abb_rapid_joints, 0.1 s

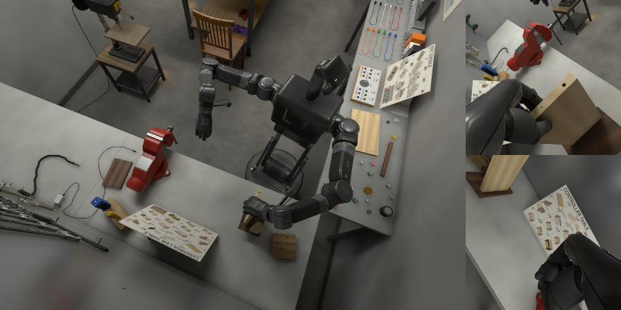R joints 95 80 -67 118 93 -78 2, 399 -332 331, 10 -14 -98, 82 58 0, 0, tips 21 44 80, 18 47 124, 6 44 74, -10 40 66, -23 39 60. L joints 93 19 -66 56 108 -88 -49, 557 62 320, -1 -1 -100, -1 100 -1, 8, tips 15 -41 124, 19 -66 125, 4 -63 125, -13 -59 121, -28 -61 109. Torso joints 378. Base. Camera 785 110 1380, -33 -24 -91, -57 82 -1
T_ROB_R: MoveAbsJ [95.2,80.3,-66.6,118.5,93.0,-78.0,1.8], vmax, fine, tool0;
T_ROB_R: g_MoveTo 0.0;
T_ROB_R: Set_thumb [21.1,44.2,80.3];
T_ROB_R: Set_index [17.5,46.9,124.2];
T_ROB_R: Set_middle [5.8,43.7,74.5];
T_ROB_R: Set_ring [-10.2,39.9,66.0];
T_ROB_R: Set_little [-22.6,39.2,60.1];
T_ROB_L: MoveAbsJ [92.9,19.4,-66.1,55.6,107.9,-88.2,-49.3], vmax, fine, tool0;
T_ROB_L: g_MoveTo 8.5;
T_ROB_L: Set_thumb [15.0,-41.1,123.7];
T_ROB_L: Set_index [19.1,-66.0,124.8];
T_ROB_L: Set_middle [3.9,-63.2,124.9];
T_ROB_L: Set_ring [-12.9,-59.3,120.9];
T_ROB_L: Set_little [-27.8,-60.6,108.6];
Set_torso [377.8];
Set_base [0.0,0.0,0.0];

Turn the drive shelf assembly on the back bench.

T_ROB_R: MoveAbsJ [95.2,80.4,-66.6,118.6,93.1,-77.9,1.8], vmax, fine, tool0;
T_ROB_R: Set_thumb [21.7,43.6,80.6];
T_ROB_R: Set_index [17.3,47.5,125.3];
T_ROB_R: Set_middle [5.8,43.7,74.4];
T_ROB_R: Set_ring [-10.3,39.9,65.9];
T_ROB_R: Set_little [-22.4,39.3,60.5];
T_ROB_L: MoveAbsJ [91.9,16.8,-66.5,49.5,106.5,-87.8,-54.0], vmax, fine, tool0;
T_ROB_L: g_MoveTo 0.0;
T_ROB_L: Set_thumb [15.1,-80.8,98.3];
T_ROB_L: Set_index [19.8,-41.5,115.0];
T_ROB_L: Set_middle [4.8,-50.1,119.5];
T_ROB_L: Set_ring [-12.1,-52.8,118.2];
Set_base [-0.1,0.1,0.0];
